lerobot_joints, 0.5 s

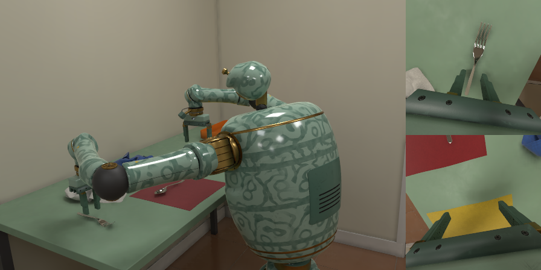R joints 118 20 -90 80 142 -120 -5, 569 -87 129, -1 -1 -100, 96 29 -1, 110. L joints 86 86 -66 103 130 -118 68, 440 496 44, -1 0 -100, -20 98 0, 34. Torso joints 203. Base. Camera -639 934 548, 73 -64 -24, -67 -75 -5
{"right_j1.pos": 118.0, "right_j2.pos": 19.8, "right_j3.pos": -90.3, "right_j4.pos": 80.2, "right_j5.pos": 142.4, "right_j6.pos": -120.0, "right_j7.pos": -4.8, "right_grip.pos": 100, "left_j1.pos": 85.9, "left_j2.pos": 86.4, "left_j3.pos": -66.1, "left_j4.pos": 103.4, "left_j5.pos": 129.9, "left_j6.pos": -117.6, "left_j7.pos": 68.1, "left_grip.pos": 31, "t1.pos": 203.3, "forward.pos": 0.0, "left.pos": 0.0, "turn_left.pos": 0.0}

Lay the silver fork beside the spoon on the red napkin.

{"right_j1.pos": 118.0, "right_j2.pos": 19.8, "right_j3.pos": -90.3, "right_j4.pos": 80.2, "right_j5.pos": 142.4, "right_j6.pos": -120.0, "right_j7.pos": -4.8, "right_grip.pos": 100, "left_j1.pos": 82.9, "left_j2.pos": 86.0, "left_j3.pos": -67.4, "left_j4.pos": 103.0, "left_j5.pos": 125.6, "left_j6.pos": -111.9, "left_j7.pos": 64.1, "left_grip.pos": 28, "t1.pos": 203.3, "forward.pos": 0.0, "left.pos": 0.0, "turn_left.pos": 0.0}
